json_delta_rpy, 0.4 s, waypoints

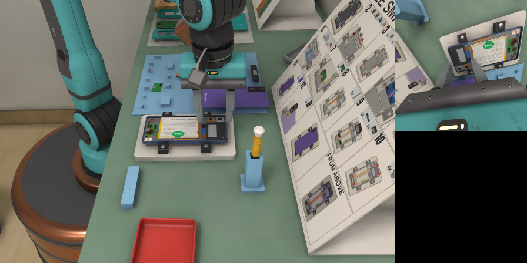R 490 -180 919, 2 1 -100, -95 -30 -2, 44. Camera 679 -702 1364, -30 69 -66, 93 37 -3

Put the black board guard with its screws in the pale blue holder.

{"arm": {"position": {"x": 6.4, "y": -7.9, "z": -5.6}, "rotation": {"roll": -0.1, "pitch": 0.2, "yaw": 2.8}}}
